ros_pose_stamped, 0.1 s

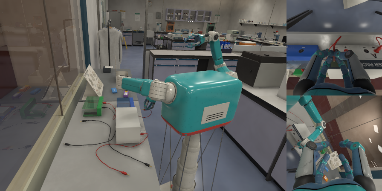R 338 -122 651, 13 97 -21, 95 -6 32, 39, tips 0 -27 123, 26 0 123, 0 26 123, -26 0 123. L 388 148 136, 10 30 -95, -88 -43 -22, 7, tips 0 7 121, 9 0 121, 0 -14 123, -13 0 123. Base. Camera -712 751 813, 81 -42 -41, -44 -90 5
right_pose: {position: {x: 0.3379, y: -0.1220, z: 0.6511}, orientation: {x: -0.493, y: -0.601, z: -0.535, w: 0.330}}
right_gripper: {position: 0.0393}
right_thumb: {thumb_x: 0.0000, thumb_y: -0.0266, thumb_z: 0.1229}
right_index: {index_x: 0.0261, index_y: 0.0000, index_z: 0.1231}
right_middle: {middle_x: 0.0000, middle_y: 0.0261, middle_z: 0.1231}
right_ring: {ring_x: -0.0261, ring_y: 0.0000, ring_z: 0.1231}
left_pose: {position: {x: 0.3875, y: 0.1482, z: 0.1361}, orientation: {x: -0.844, y: 0.512, z: 0.037, w: 0.155}}
left_gripper: {position: 0.0074}
left_thumb: {thumb_x: 0.0000, thumb_y: 0.0070, thumb_z: 0.1208}
left_index: {index_x: 0.0087, index_y: 0.0000, index_z: 0.1214}
left_middle: {middle_x: 0.0000, middle_y: -0.0138, middle_z: 0.1234}
left_ring: {ring_x: -0.0132, ring_y: 0.0000, ring_z: 0.1231}
base: {forward: 0.0000, left: 0.0000, turn_left: 0.000}

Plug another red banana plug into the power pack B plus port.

right_pose: {position: {x: 0.3380, y: -0.1222, z: 0.6510}, orientation: {x: -0.493, y: -0.601, z: -0.535, w: 0.330}}
right_gripper: {position: 0.0400}
right_thumb: {thumb_x: 0.0000, thumb_y: -0.0268, thumb_z: 0.1229}
right_index: {index_x: 0.0268, index_y: 0.0000, index_z: 0.1233}
right_middle: {middle_x: 0.0000, middle_y: 0.0268, middle_z: 0.1233}
right_ring: {ring_x: -0.0269, ring_y: 0.0000, ring_z: 0.1233}
left_pose: {position: {x: 0.3605, y: 0.1618, z: 0.1408}, orientation: {x: -0.844, y: 0.511, z: 0.041, w: 0.155}}
left_gripper: {position: 0.0000}
left_thumb: {thumb_x: 0.0000, thumb_y: -0.0080, thumb_z: 0.1108}
left_index: {index_x: -0.0153, index_y: 0.0000, index_z: 0.1035}
left_middle: {middle_x: 0.0000, middle_y: 0.0162, middle_z: 0.1024}
left_ring: {ring_x: 0.0168, ring_y: 0.0000, ring_z: 0.1021}
base: {forward: -0.0002, left: 0.0000, turn_left: 0.000}
